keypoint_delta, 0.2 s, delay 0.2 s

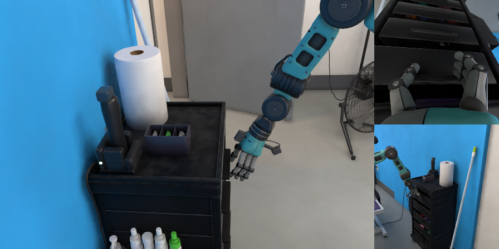R 101 637 786, -50 86 -3, 7 0 -100, 66, tips 0 -41 122, 19 39 123, 0 39 123, -19 40 123. Camera 1380, -4 52 85, 100 7 0

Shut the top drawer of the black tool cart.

R529485497499500517499499482t500490500i500512500m500511500r500511500
